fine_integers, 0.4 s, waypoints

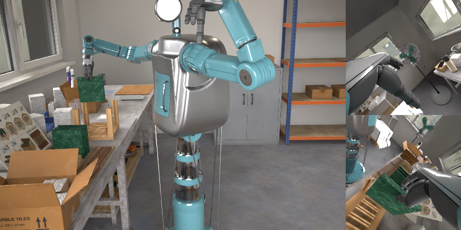R 364 -542 353, 0 0 -100, 39 92 0, 9, tips 15 36 123, 23 60 125, 6 60 124. L 216 563 631, 40 32 -86, -57 -64 -51, 96, tips 15 12 123, 21 -106 124, 4 -106 125. Base. Camera 630 1431 666, -35 -90 -27, -93 37 -3
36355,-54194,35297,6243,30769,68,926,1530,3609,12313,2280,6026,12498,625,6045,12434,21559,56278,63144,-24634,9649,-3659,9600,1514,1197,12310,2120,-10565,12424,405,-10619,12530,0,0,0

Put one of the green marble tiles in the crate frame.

32594,-60609,30097,7074,30590,-2,0,1840,6128,11181,2098,4646,11978,554,4878,11870,21523,56285,63115,-24639,9644,-3655,9600,1513,1192,12311,2123,-10561,12426,405,-10614,12531,-72,-18,-1
